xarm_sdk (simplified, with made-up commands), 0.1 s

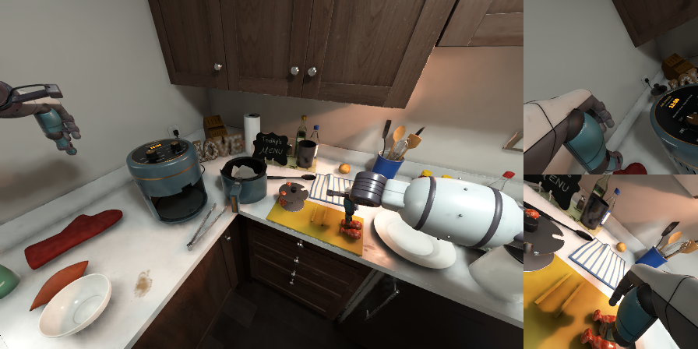R 621 -354 997, -5 -11 -99, 91 -40 0, 21, tips 22 29 153, 23 87 155, 8 55 93. L 599 549 1331, 21 13 -97, -82 -51 -25, 49, tips 22 -23 153, 30 -93 154, 6 -93 154. Base. Head 0 36. Camera 138 0 1547, 81 0 -59, 0 -100 0
right.set_servo_cartesian([621.3, -354.5, 996.9, -180.0, 6.7, 66.2])
right.set_gripper_position(150)
right.move_thumb(21.9, 29.3, 153.1)
right.move_index(22.7, 86.8, 154.6)
right.move_middle(8.4, 54.6, 92.8)
left.set_servo_cartesian([598.9, 549.2, 1330.6, -165.4, 0.0, -58.3])
left.set_gripper_position(353)
left.move_thumb(21.5, -23.2, 152.9)
left.move_index(29.7, -93.1, 154.2)
left.move_middle(6.0, -92.9, 154.5)
base.move(0.0, 0.0, 0.0)
head.move(0.0, 36.0)

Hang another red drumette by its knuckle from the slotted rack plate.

right.set_servo_cartesian([626.5, -352.4, 987.3, -180.1, 13.2, 67.2])
right.set_gripper_position(127)
right.move_thumb(21.9, 30.3, 153.1)
right.move_index(22.7, 85.8, 154.6)
right.move_middle(8.4, 53.6, 92.8)
left.set_servo_cartesian([599.2, 549.5, 1330.0, -165.3, 0.0, -58.2])
left.set_gripper_position(350)
left.move_thumb(21.7, -23.1, 152.9)
left.move_index(29.6, -93.1, 154.2)
left.move_middle(6.0, -93.0, 155.0)
base.move(-0.1, 0.0, 0.0)
